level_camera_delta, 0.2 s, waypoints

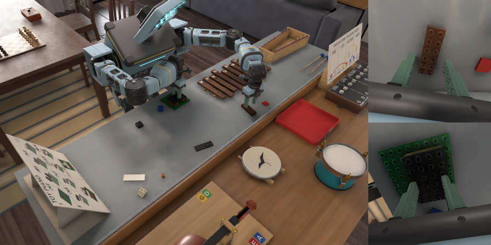R -42 981 1204, 1 100 0, 69 -1 -72, 40. L 368 983 1127, 0 100 0, 86 0 51, 46. Base. Camera 1039, 0 71 70, 100 0 0

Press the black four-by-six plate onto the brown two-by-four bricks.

R500504500500500500500
